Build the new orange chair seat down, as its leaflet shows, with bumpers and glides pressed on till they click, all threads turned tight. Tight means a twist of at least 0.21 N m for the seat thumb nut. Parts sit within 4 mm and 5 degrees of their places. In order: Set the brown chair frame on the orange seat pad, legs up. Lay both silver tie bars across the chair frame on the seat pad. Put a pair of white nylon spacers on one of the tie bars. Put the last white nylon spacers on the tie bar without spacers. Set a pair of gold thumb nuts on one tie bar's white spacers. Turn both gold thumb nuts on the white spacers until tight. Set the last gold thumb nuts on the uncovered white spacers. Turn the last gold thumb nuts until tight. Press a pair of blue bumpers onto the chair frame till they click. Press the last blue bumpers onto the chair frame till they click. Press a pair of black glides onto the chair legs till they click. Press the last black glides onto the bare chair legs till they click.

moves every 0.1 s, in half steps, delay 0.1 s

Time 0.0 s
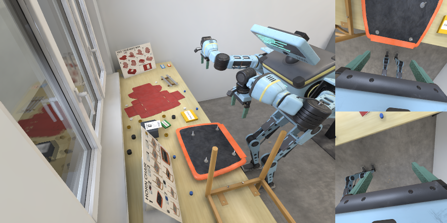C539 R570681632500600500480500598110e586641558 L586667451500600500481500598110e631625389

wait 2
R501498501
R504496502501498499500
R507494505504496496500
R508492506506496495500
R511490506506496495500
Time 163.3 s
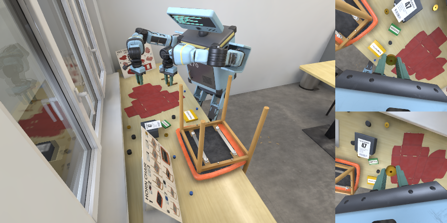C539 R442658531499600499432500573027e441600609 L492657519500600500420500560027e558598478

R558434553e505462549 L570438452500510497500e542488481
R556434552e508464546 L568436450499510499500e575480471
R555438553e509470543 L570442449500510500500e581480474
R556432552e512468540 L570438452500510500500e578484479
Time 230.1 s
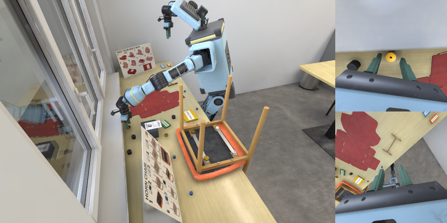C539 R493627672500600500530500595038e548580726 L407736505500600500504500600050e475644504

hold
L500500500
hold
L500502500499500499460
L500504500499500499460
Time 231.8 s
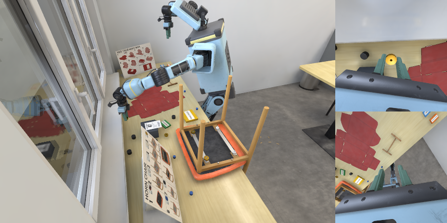C539 R493627672500600500530500595038e548580726 L407713505500600499504501600028e478632497

L500394500e517454483
L499394501
L499394501
L500392500
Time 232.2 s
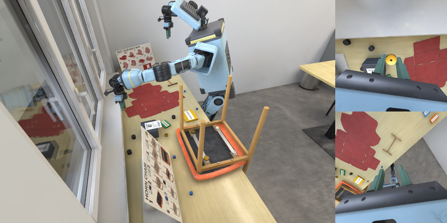C539 R493627672500600500530500595038e548580726 L407690505500600499504501600028e482622492

L500392500
L499392501
L500392503e499456511
L500394503
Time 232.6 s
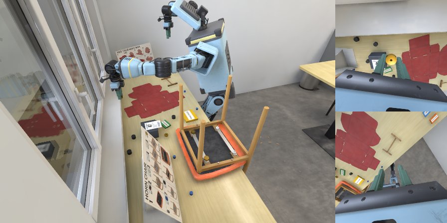C539 R493627672500600500530500595038e548580726 L408666505500600500504500600028e483615492

L506394510
L513398521500502500500
L525408537500504500500
L538422555500506500500e511464501
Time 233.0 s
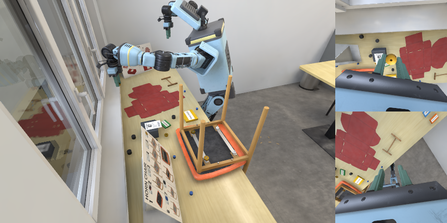C539 R493627672500600500530500595038e548580726 L410643508500600500505500600028e484606494

L548442570500506500500
L556462579501506499500
L560480586501506499500
L561490587501508499500e509490495
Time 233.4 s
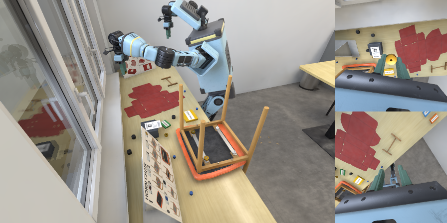C539 R493627672500600500530500595038e548580726 L421632524500600499510501600028e487601493

L563494589501508499500e504486502
L561494590501508499500e498490507
L561494590501508499500e496488511
L561494590501508499500e495484515
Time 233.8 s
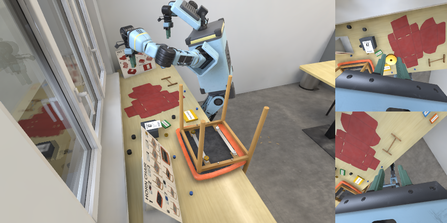C539 R493626672500600500530500595038e548580726 L434630543500600499516501599028e488599493

L564496590501508499500e490482522
L562494592503508500500e488476529
L561496590501506499500e488472535
L562494592501506499500e486470542
